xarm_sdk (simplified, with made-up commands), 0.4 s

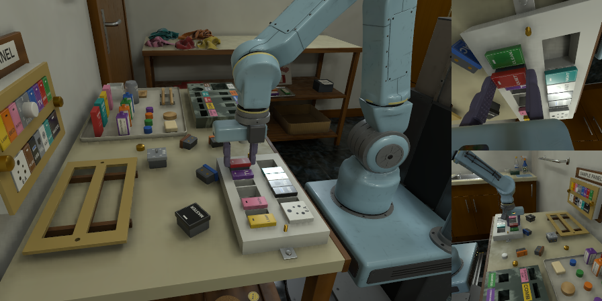R 413 57 58, 0 0 -100, -100 0 0, 43. Camera 576 600 388, -17 -86 -48, -98 19 2
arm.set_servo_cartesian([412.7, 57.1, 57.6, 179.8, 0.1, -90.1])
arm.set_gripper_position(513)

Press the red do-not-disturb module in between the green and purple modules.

arm.set_servo_cartesian([412.5, 57.2, 34.9, 180.4, 0.1, -90.5])
arm.set_gripper_position(400)
